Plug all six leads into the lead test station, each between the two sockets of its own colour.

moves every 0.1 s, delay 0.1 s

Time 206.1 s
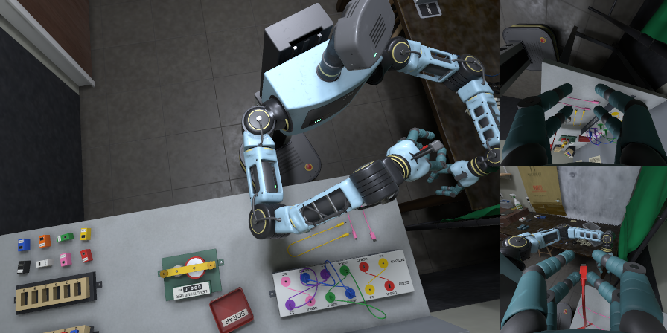C576 R600664302578542545550500413023t519480631i519520631m481511631r481488631e512701264 L665762300467593481550500413030t519523631i519477631m481476631r481523630e672721386

L475493495499510500500
L458491491499517500500
L444493487499522500500
L434495485499526499500
L428498484499527498500
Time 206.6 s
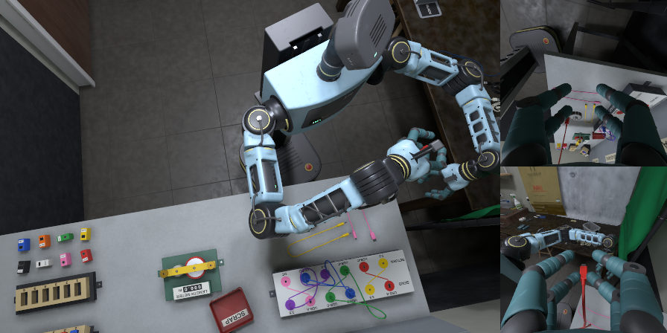C576 R600664302578542545550500413023t519480631i519520631m481511631r481488631e512701264 L650760297464593487530499405034t519525631i519475631m481475631r481525631e671722379

L426499485499527496500
L424501486500527496500
L424500488500526495500
L423501489500524494500
L427501492500521494500
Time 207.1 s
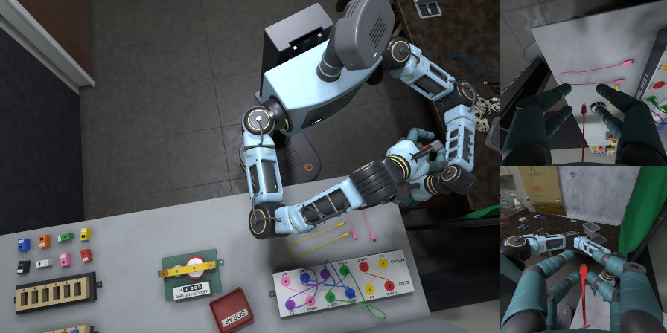C576 R600664302578542545550500413023t519480631i519520631m481511631r481488631e512701264 L621760291468595500494498400034t519525631i519475631m481475631r481525631e664725361

L432501495500518494500
L444500498500514495500
L456500501500510497500
L472500502500506498500
hold
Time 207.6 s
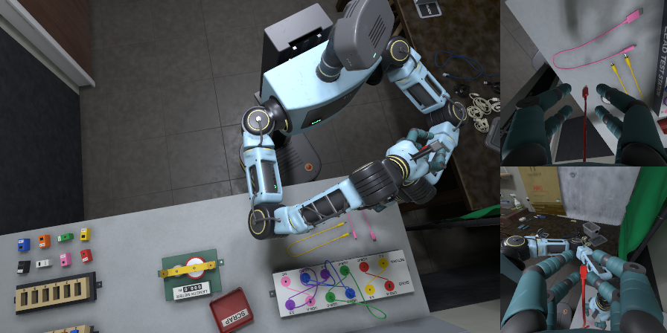C576 R599664302578542545550500413023t519480631i519520631m481511631r481488631e512701264 L599761290475597506475500403034t519525631i519475631m481475631r481525631e655725348

L494499501
hold
hold
hold
hold
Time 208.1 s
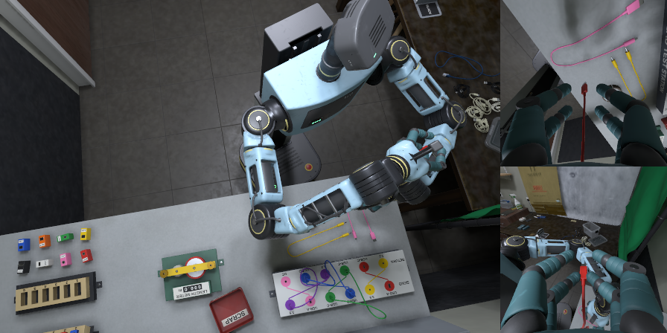C576 R600664302578542545550500413023t519480631i519520631m481511631r481488631e512701264 L598761290475597506474500403034t519525631i519475631m481475631r481525631e655725347

hold
L501500502
hold
hold
hold
